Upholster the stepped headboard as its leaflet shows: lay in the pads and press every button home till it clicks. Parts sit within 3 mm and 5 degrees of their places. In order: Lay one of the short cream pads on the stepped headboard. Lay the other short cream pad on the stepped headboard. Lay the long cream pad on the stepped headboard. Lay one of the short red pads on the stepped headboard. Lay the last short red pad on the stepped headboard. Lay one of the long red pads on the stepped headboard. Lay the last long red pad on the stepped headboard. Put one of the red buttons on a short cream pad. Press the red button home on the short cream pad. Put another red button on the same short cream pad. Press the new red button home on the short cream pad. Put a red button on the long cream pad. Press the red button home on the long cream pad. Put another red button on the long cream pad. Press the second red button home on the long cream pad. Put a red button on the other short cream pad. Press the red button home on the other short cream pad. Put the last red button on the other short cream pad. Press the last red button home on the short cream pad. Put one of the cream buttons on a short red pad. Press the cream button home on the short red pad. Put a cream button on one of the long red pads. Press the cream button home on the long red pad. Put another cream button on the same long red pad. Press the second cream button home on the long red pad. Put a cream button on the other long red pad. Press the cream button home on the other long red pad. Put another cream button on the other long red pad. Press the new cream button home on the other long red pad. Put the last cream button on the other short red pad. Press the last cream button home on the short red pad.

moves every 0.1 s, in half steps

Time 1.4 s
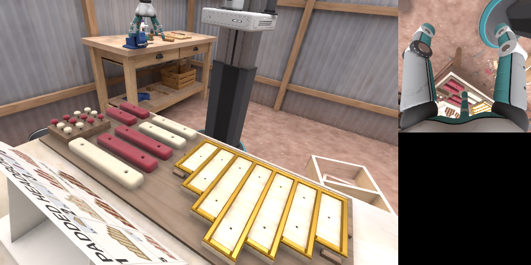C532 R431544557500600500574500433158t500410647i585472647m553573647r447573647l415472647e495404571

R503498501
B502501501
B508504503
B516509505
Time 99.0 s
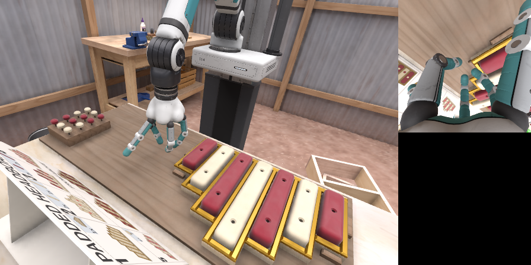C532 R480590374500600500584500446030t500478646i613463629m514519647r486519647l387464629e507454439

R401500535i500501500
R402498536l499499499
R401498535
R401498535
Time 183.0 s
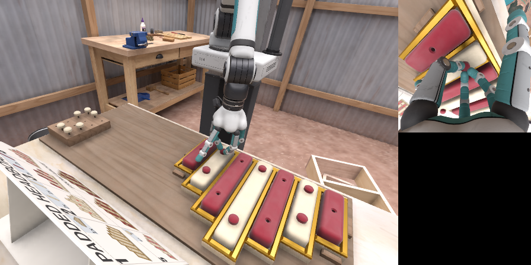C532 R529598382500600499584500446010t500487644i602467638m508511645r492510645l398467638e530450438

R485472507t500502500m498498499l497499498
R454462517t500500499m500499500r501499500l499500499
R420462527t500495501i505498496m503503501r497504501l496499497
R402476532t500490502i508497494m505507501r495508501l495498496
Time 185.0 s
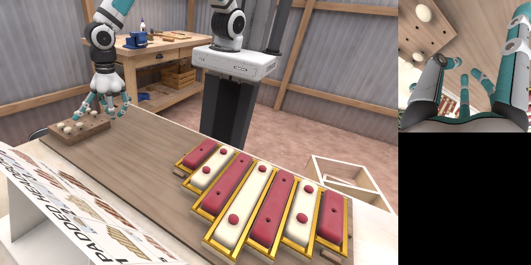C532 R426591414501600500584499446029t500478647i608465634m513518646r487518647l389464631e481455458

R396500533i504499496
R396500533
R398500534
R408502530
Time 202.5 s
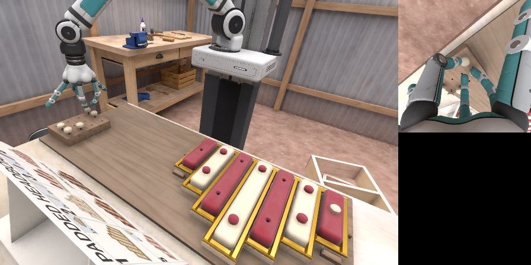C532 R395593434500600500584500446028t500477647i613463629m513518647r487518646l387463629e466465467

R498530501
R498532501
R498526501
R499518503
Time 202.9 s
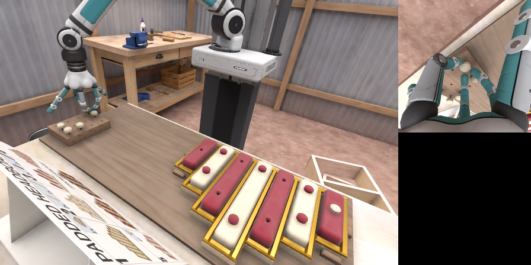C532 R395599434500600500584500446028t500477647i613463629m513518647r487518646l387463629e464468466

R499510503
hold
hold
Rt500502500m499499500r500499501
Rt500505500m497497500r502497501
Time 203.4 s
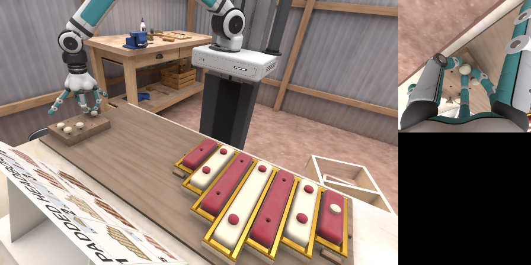C532 R395600434500600500584500446028t500478647i613463629m513518647r487518646l387463629e463469466

Rr503496500
Rt500504498i499500501m498497498r502497498l501500501
Rt500507496i497501503m496494497r504495497l504501504
Rt500509495i493502506m495492496r504494496l506502505
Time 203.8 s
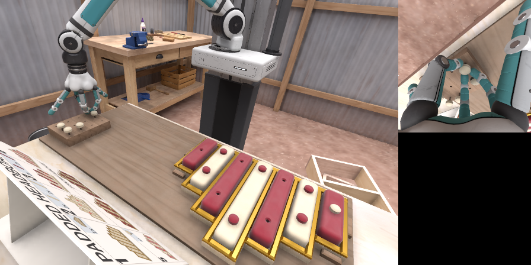C532 R395600434500600500584500446021t500482646i612463630m511516646r489515646l388464630e463469466

Ri492503507m495492496l506502505
Rt500509496r504495497l506502505
Ri494502505l506502505
Ri494502505l506502505
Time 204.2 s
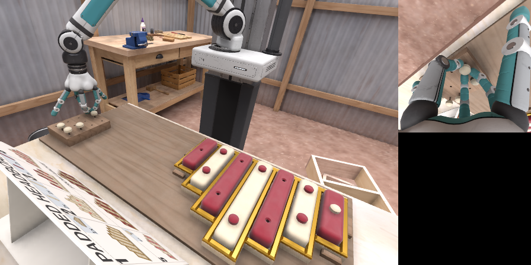C532 R395600434500600500584500446019t500482646i604466637m510515646r490514646l396466637e463469466

Rl506502504
R500496500l503501502
R500480500
R501458502l503501502
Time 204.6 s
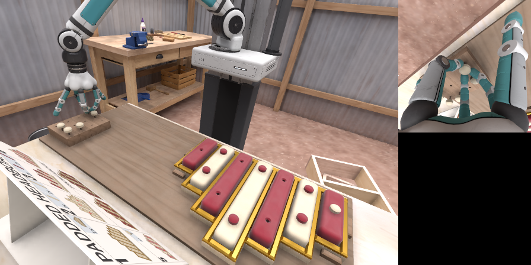C532 R395598434500600500584500446019t500482646i600468640m510515646r490514646l401468640e464468466

R503440501
R508434495
R535444473
R564462452
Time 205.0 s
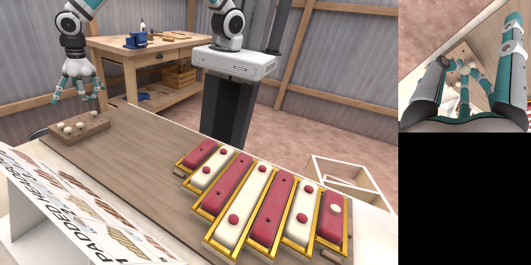C532 R397587433500600500584500446019t500482646i600468640m510515646r490514646l404469642e470460467

R579480442
R583492440
R584498439
R584498439
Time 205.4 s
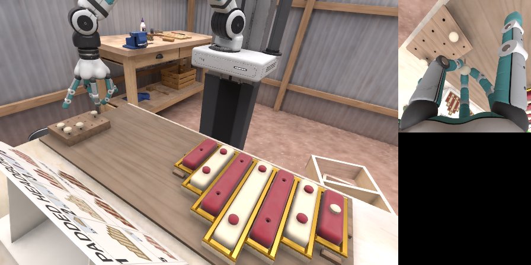C532 R418583418499600500584500446019t500483646i600468640m510515646r490514646l404469642e481453462

R584500439
R583500440
R583500440
R584498439
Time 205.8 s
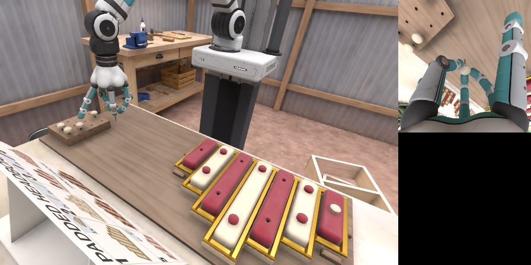C532 R434583405499600500584500446019t500483646i600468640m510515646r490514646l404469642e489450456

R586498441
R584500439
R583500440
R583498440
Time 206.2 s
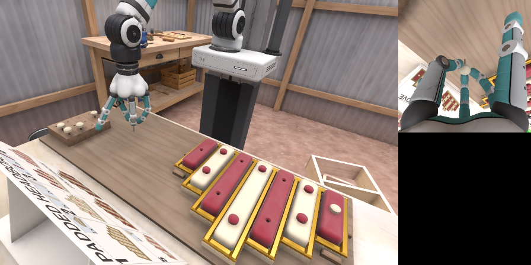C532 R456583390500600500584500446019t500483646i600468640m510515646r490514646l404469642e498449450

R584498439
R586500441m495491495r504496497
R586500441
R584498439
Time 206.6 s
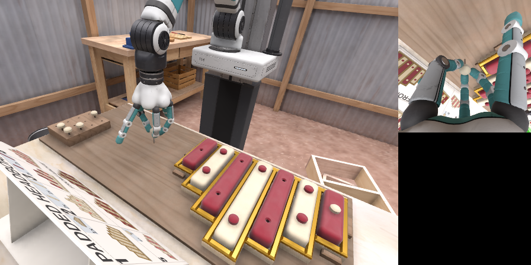C532 R475583376500600500584500446019t500482646i600468640m510515646r490514646l404469642e506451443

R583498440
R583498440
R586498441
R586498441
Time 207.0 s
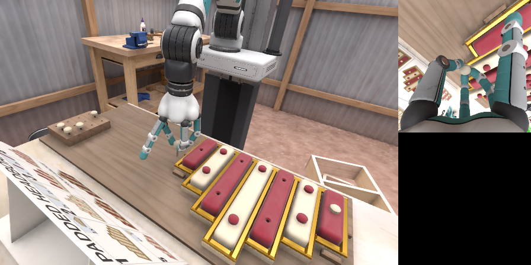C532 R492583363500600500584500446019t500482646i600468640m510515646r490514645l404469642e515454437

R584498439r503496498
R583498440
R583498440
R586498441
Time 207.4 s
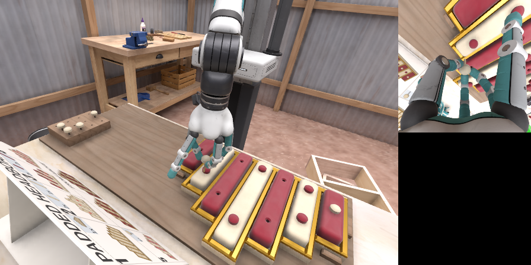C532 R511583349500600500584500446019t500482646i600468640m510515646r490514646l404469642e523460429

R586498441
R584498439
R584498439
R584498442
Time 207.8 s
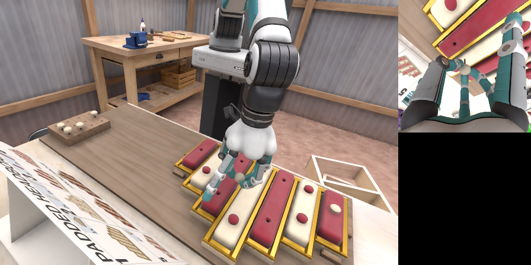C532 R531583335500600500584500446019t500482646i600468640m510515646r490514646l404469642e532469422

R575500447
R564504455
R544508469
R525508484
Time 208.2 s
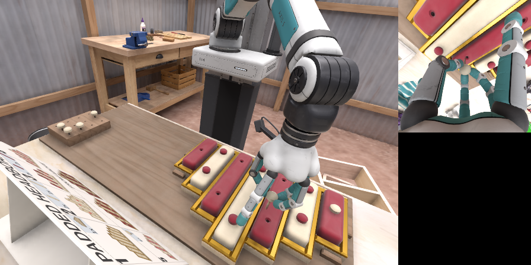C532 R547584323500600500584500446019t500482646i600468640m510515646r490514646l404469642e539480416

R511504495
hold
hold
hold
hold
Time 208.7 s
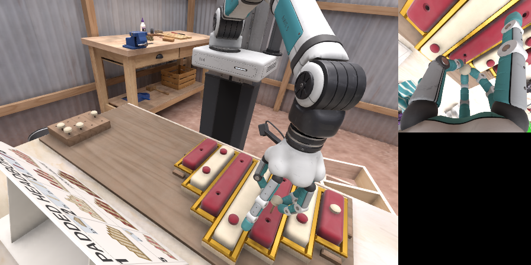C532 R549585322500600500584500446019t500482646i600468640m510515646r490514646l404469642e539482416

hold
R498496504
hold
R499496503
hold
Rt500509495m494491494r503497498
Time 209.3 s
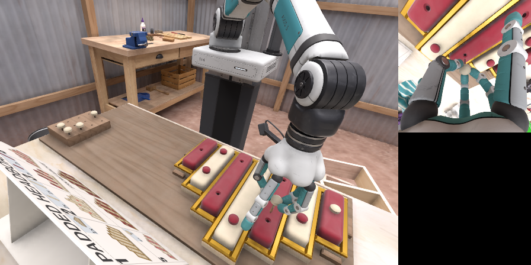C532 R549585322500600500584500446019t500482646i600468640m510515646r490514646l404469642e539482416

R499500503
R501510502
R501520502
R501526502
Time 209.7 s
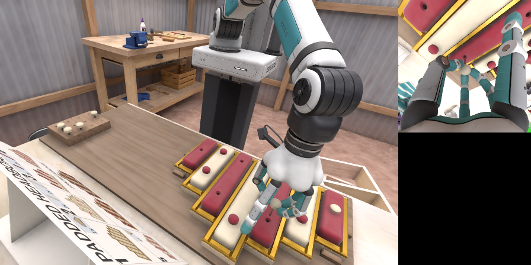C532 R549588322500600500584500446019t500483646i600468640m510515646r490514646l404469642e539483415

R500526500
R499526503
R499524503
R499522503
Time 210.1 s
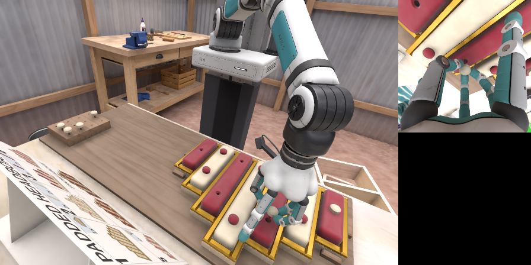C532 R549594322500600500584500446019t500483646i600468640m510515646r490514646l404469642e539487414

R499520503
R499516503
R499514503
R499510503
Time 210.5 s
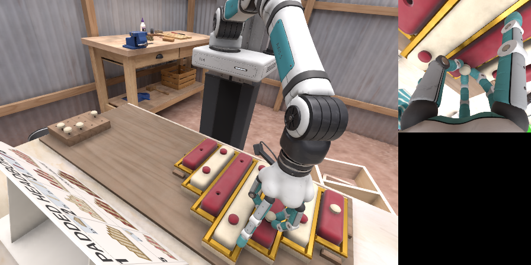C532 R549599322500600500584500446019t500483646i600468640m510515646r490514646l404469642e540490413

R499506503t500506497m496493496r502498499
Rt500502499m499497499r501499500
Rt500499500m500501500r500501500
hold
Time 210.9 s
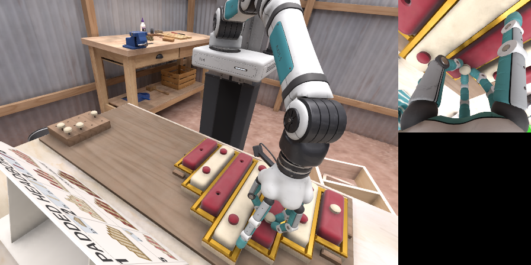C532 R549599322500600500584500446022t500481647i600468640m511516647r489515646l404469642e540490413

Rm500501500r499501500
Rt500499500m501501500
Rt500497500m502502500r498503500
Rm502502499
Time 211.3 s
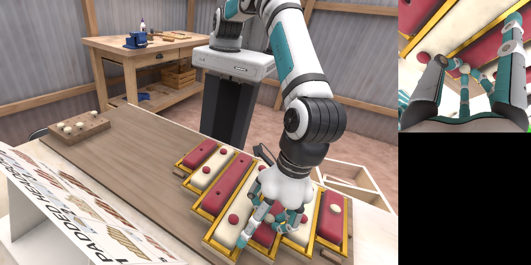C532 R549599322500600500584500446026t500479646i600468640m512518647r488517646l404469642e540490413

Rt500497500i504499497l495498496
Ri507498495m501501500l491497494
Ri507498495r499501500l487496490
R499488506i507498494m501500501l490497492
